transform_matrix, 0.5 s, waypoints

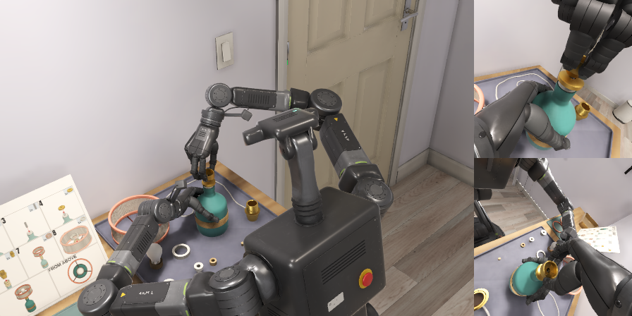R 495 -24 969, 1 0 -100, -34 94 0, 33, tips 15 22 125, 24 70 126, 6 69 125, -10 43 56, -22 41 51. L 493 -34 837, -40 -71 -58, -86 50 -1, 96, tips 15 13 122, 22 -107 124, 5 -97 125, -12 -97 122, -28 -97 106. Base. Camera -535 694 1910, 63 -51 -58, -65 -76 -3
right matrix: -0.942 -0.337 0.006 0.495 -0.337 0.942 0.005 -0.024 -0.007 0.002 -1.000 0.969; gripper: 0.033; thumb: 0.015 0.022 0.125; index: 0.024 0.070 0.126; middle: 0.006 0.069 0.125; ring: -0.010 0.043 0.056; little: -0.022 0.041 0.051
left matrix: -0.301 -0.863 -0.405 0.493 -0.495 0.504 -0.708 -0.034 0.815 -0.013 -0.579 0.837; gripper: 0.096; thumb: 0.015 0.013 0.122; index: 0.022 -0.107 0.124; middle: 0.005 -0.097 0.125; ring: -0.012 -0.097 0.122; little: -0.028 -0.097 0.106
base: 0.000 0.000 0.000

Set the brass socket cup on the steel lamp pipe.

right matrix: -0.980 0.199 0.001 0.495 0.199 0.980 -0.003 -0.023 -0.001 -0.003 -1.000 0.969; gripper: 0.018; thumb: 0.016 0.040 0.121; index: 0.023 0.062 0.124; middle: 0.006 0.062 0.123; little: -0.021 0.041 0.051
left matrix: -0.297 -0.864 -0.406 0.494 -0.495 0.503 -0.708 -0.032 0.816 -0.009 -0.578 0.836; gripper: 0.084; thumb: 0.013 0.007 0.123; index: 0.021 -0.099 0.126; middle: 0.005 -0.092 0.126; ring: -0.013 -0.094 0.122
